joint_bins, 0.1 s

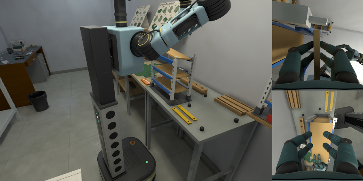R joints 136 42 -97 106 -57 101 76, 391 -139 1243, 12 -2 -99, -98 17 -12, 28, tips 18 -22 131, 19 22 131, -19 22 131, -19 -21 131. L joints 29 57 -33 118 -54 44 -51, 446 62 1117, 16 -97 -16, 17 -13 98, 3, tips 19 8 130, 19 -11 130, -19 -10 130, -19 9 130. Torso joints 732. Base. Camera -310 -765 1350, 44 77 -47, 86 -51 -3

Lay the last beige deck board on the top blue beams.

128 128 128 128 128 128 128 63 128 128 128 128 128 128 128 128 128 128 128 128 126 127 129 129 127 127 124 0 128 128 128 128 128 128 128 128 128 128 128 128 128 128 128 128
